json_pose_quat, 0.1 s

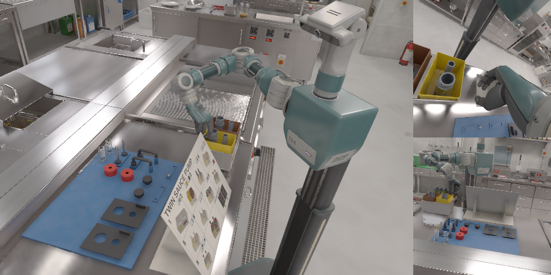R 264 -359 198, -1 0 -100, -46 89 1, 21, tips 15 28 124, 23 65 125, 6 65 125, -10 40 66, -21 39 59. Base. Camera 753 562 892, -40 -72 -57, -90 43 8
{"arm": {"position": [0.264, -0.359, 0.198], "rotation": [0.007, 0.238, -0.971, -0.001], "gripper": 0.021, "thumb": [0.015, 0.028, 0.124], "index": [0.023, 0.065, 0.125], "middle": [0.006, 0.065, 0.125], "ring": [-0.010, 0.040, 0.066], "little": [-0.021, 0.039, 0.059]}, "base": [0.000, 0.000, 0.000]}

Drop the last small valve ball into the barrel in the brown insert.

{"arm": {"position": [0.319, -0.356, 0.182], "rotation": [0.005, 0.262, -0.965, 0.000], "gripper": 0.022, "thumb": [0.015, 0.029, 0.125], "middle": [0.006, 0.064, 0.125], "ring": [-0.010, 0.041, 0.065]}}
